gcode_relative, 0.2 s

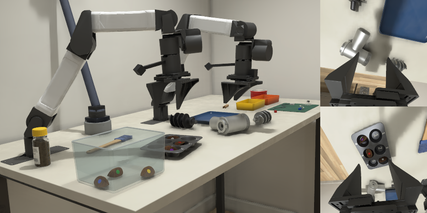R 381 -60 136, 4 3 -100, -100 -6 -4, 75. L 398 292 109, -6 -1 -100, -1 100 -1, 75. Camera 1039 -888 301, -63 76 -16, 77 63 -5

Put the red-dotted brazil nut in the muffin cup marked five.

M2
